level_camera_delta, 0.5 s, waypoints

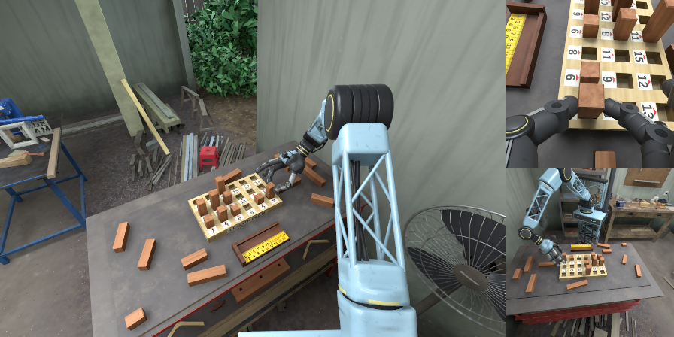R 94 706 712, -62 71 -34, -51 -4 86, 25, tips 0 -24 175, 30 95 176, 0 24 177, -30 95 176. Base. Camera 823, 0 65 76, 100 0 0

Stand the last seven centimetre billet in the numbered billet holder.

R501515500500500500485t500529487i500500500m500456477r500500500 B500500500
